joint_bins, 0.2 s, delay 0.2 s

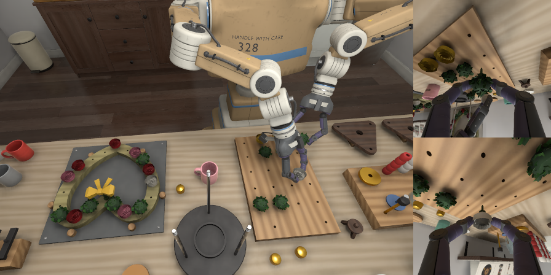R joints 104 5 -106 75 -47 -3 30, 548 14 98, 41 39 -82, -69 72 0, 30, tips 0 -23 145, 0 23 146. L joints 117 15 -114 122 -55 -22 74, 429 70 102, 49 -27 -83, 49 87 0, 30, tips 0 22 145, 0 -25 146. Torso joints 407. Base. Camera 824 -280 655, -62 5 -79, 9 100 -1

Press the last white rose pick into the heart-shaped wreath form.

133 148 129 146 123 124 134 30 128 128 128 128 128 128 125 111 133 109 136 139 107 31 128 128 128 128 128 128 128 128 128 128
